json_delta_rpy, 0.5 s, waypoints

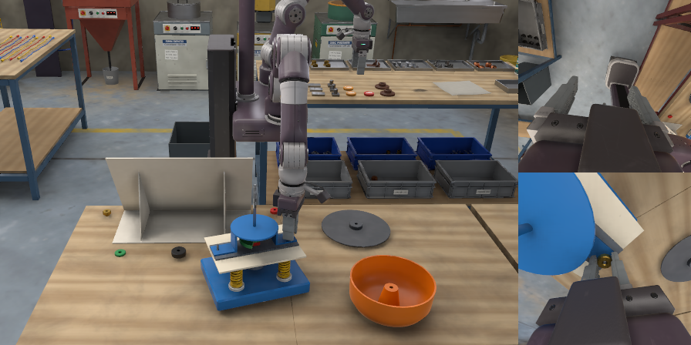R 43 -613 142, 0 0 -100, 35 94 0, 26. L 399 300 333, 0 0 -100, 0 -100 0, 94. Base. Camera -105 -1801 914, 5 89 -45, 100 -5 2

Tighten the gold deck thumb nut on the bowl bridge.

{"right": {"position": {"x": -1.1, "y": 0.6, "z": -0.1}, "rotation": {"roll": 0.1, "pitch": 0.0, "yaw": -19.9}, "grip": 0.00}, "left": {"position": {"x": -0.5, "y": 0.2, "z": 0.1}}, "base": {"forward": -0.2, "left": 0.1, "turn_left": 0.0}}
